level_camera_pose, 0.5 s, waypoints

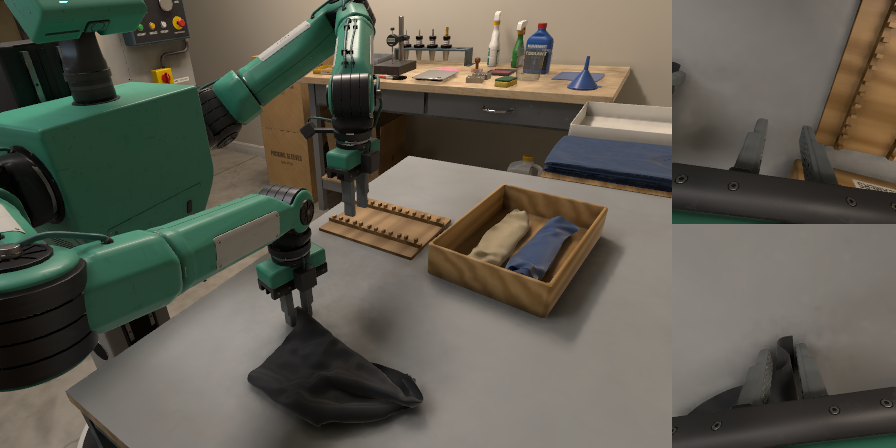R -97 502 600, 0 100 0, 75 0 66, 25. L 16 372 758, 0 100 -1, 57 1 82, 33. Base. Camera 514, -3 48 88, 100 6 0
R476626400500600500575500566025 L504593439500600499557501582033 B500500500

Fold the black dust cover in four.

R476626400500600499575500566020
